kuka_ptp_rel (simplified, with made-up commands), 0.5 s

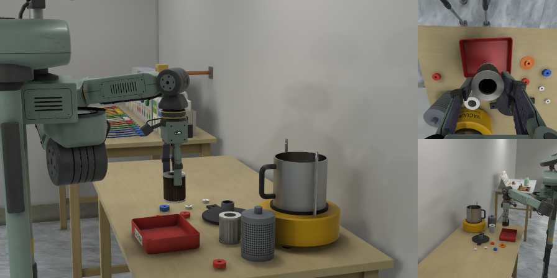R joints -104 101 67 135 66 98 143, 482 172 173, 1 0 -100, -3 100 0, 56. Torso joints 612. Base. Camera 153 -1314 557, 27 95 -19, 96 -27 0

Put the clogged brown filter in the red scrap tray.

PTP_REL {A1 -3.87, A2 -3.22, A3 5.40, A4 5.82, A5 5.65, A6 -2.87, A7 -0.10}
GRIP(46.6)
